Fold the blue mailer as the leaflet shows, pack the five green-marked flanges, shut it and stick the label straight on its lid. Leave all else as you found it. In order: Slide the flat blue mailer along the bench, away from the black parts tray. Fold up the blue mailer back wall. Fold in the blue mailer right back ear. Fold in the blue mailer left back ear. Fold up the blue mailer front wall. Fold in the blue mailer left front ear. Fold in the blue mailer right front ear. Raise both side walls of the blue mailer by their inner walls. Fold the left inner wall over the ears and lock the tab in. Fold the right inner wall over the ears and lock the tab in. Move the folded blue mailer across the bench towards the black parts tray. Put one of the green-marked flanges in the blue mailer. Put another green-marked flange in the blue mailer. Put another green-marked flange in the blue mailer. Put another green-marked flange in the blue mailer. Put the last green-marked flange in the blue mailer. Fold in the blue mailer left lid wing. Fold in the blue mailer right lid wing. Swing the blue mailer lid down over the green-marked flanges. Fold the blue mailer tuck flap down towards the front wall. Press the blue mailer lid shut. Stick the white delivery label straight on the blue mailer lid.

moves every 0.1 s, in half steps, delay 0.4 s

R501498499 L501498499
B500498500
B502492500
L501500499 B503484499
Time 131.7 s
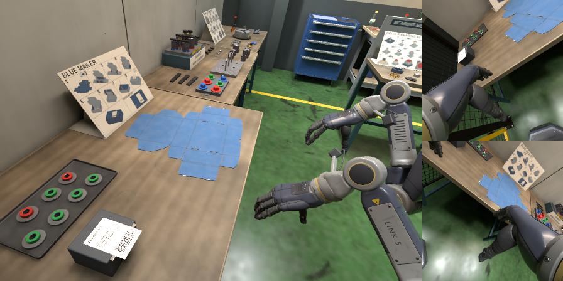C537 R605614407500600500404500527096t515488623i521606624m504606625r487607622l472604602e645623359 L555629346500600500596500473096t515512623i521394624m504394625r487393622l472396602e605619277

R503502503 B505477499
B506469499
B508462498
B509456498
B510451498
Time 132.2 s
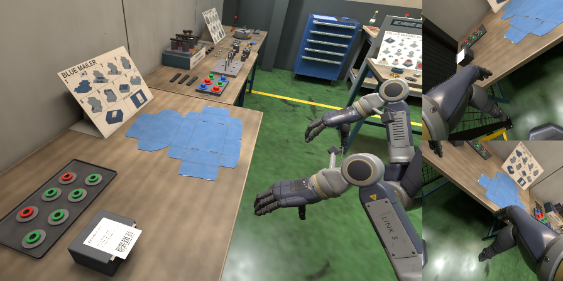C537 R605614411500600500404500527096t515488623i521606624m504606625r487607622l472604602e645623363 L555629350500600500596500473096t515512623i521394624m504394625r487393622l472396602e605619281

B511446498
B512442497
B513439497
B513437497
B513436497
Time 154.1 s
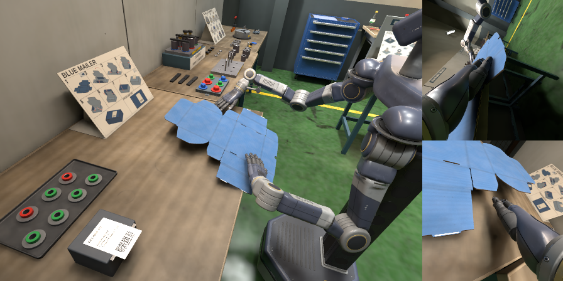C537 R533663527487599489426483435030t556604574i527644597m505653602r482645597l460624585e628635530 L547670414464581547464534413029t555396574i526356596m504346602r482355597l460377585e622663356

R467506432493482507500t499500500 L504498502499498499500
R477504451496488504500 L508492509498494491500
R488502473498494504500 L513482518498488483500
L520472525495480472500i500499498
R501498499 L526468534496474466500
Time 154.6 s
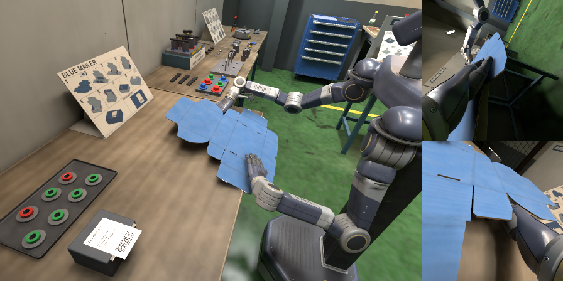C537 R522666504484596478442473423030t557604574i527644597m505653602r482645597l460624585e618635522 L547670414464581547465534413030t555396574i527356596m504346602r482355597l460377585e622664356

L528468542496470466500
L528474551497464470500i500499498
L525482559498458474500i500498497
L521486565499454479500i500498497
L521488567499452482500
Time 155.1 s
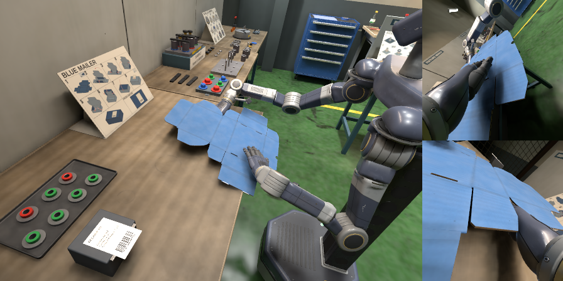C537 R519666499483596476445471421030t555604574i527644597m505653602r482645597l460624585e614635519 L552664420477589538489537408029t555396574i527358599m504346602r482355597l460377585e622664357

L520494560499456484500
L516502547499466487500
L512516530498476491500
L506530516496488496500
L504538504496496496500
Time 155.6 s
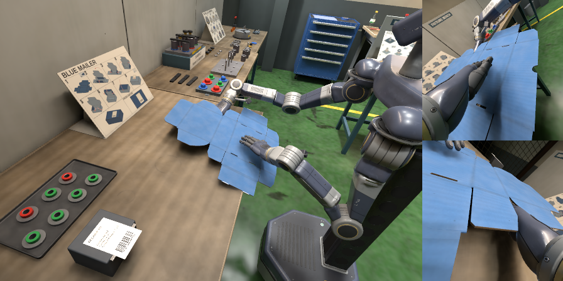C537 R519666499483596476445471422030t555604574i527644597m505653602r482645597l460624585e614635519 L558660437484594529535533412028t555396574i527359600m504346602r482355597l460377585e627666368

Rt498501500 L503544497494498497500r500501501
L503544497493500495500i500498498m500502502e538494544
Rt500500501 L504540499i500500499r500504505e515498519
Rt500500501 L506534497m500505506e499502499
Re498492507 L506528497490502493500i500504504m500507509e488504487
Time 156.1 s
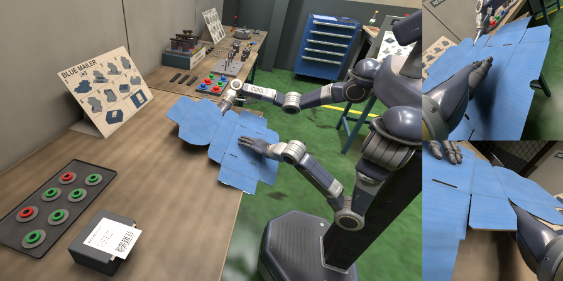C537 R519667499483596476445471422030t555604574i527644597m505653602r482645597l460624585e614634519 L560666443485596525550529418031t555396574i527358599m504343598r482352594l460377585e634666377

Rt502500500 Li500505505m501508510r501506507e481504482
Li500505505m501509510r501506507l501501501
Rt502499499 Li500506505m501508509r501507508
R501496499t497501500 Lm501508509
Rt501500500 Li501505503r502507508
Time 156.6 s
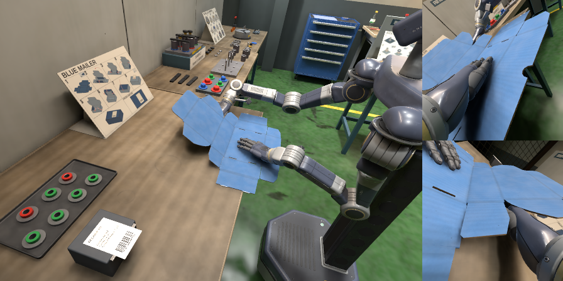C537 R519667499482595476446470422029t554604575i527644597m505653602r482645597l460624585e614634519 L560669443484595525550530419033t555396574i526354594m504342597r482352593l460377585e643665386

Rt494503500 Li501503502r502508509
R503492497501498499500t499500500 Li501504503
R503486497504496496500t501500500 Li501504504m501509510r502509510
R510476493509490495500 Li500504505
R525468488509484495500t503499500 Li500504506m501509511r502510510
